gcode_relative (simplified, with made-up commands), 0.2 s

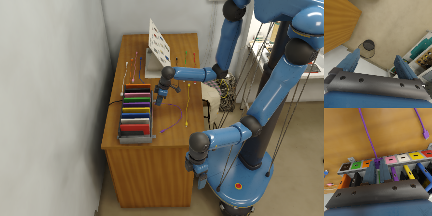R 471 -292 837, 24 -11 -97, 40 91 0, 15. L 565 297 928, 0 0 -100, 0 100 0, 94. Base. Camera 945 822 1915, -30 -67 -68, -91 42 -1

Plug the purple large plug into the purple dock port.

T1 G91 G1 X-0.4 Y0.1 Z-23.3 A0.0 B0.2 C-0.5 S0.0
